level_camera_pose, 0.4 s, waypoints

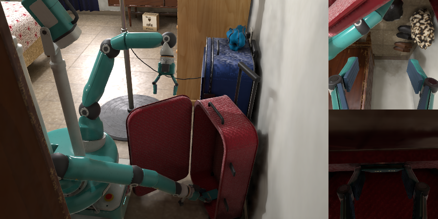R 220 1358 1061, 76 59 27, -33 0 94, 59. L -4 712 1113, -8 85 -53, 99 0 -15, 76. Camera 1420, -1 58 81, 100 1 0
R555839515576559527467500594059 L499678528492585447599500485076

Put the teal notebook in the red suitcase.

R555840515576559527467500595075 L499678528492585447599500485077
